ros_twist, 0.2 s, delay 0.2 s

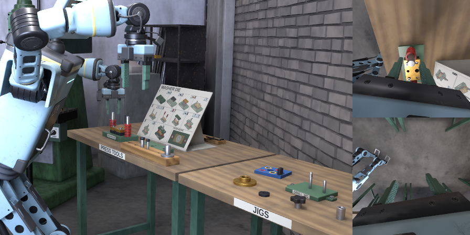R 429 -455 368, 0 -1 -100, 73 -68 0, 74. L 288 536 126, -1 0 -100, 96 28 -1, 43. Base. Camera 470 -1898 514, 6 98 -17, 100 -6 2

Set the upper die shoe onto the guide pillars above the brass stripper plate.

right_twist: {linear: {x: 0.000, y: 0.000, z: 0.000}, angular: {x: 0.00, y: 0.00, z: 0.00}}
right_gripper: {position: 0.074}
left_twist: {linear: {x: 0.142, y: -0.190, z: -0.024}, angular: {x: 0.00, y: -0.03, z: 0.18}}
left_gripper: {position: 0.090}
cmd_vel: {linear: {x: 0.000, y: 0.000}, angular: {z: 0.00}}
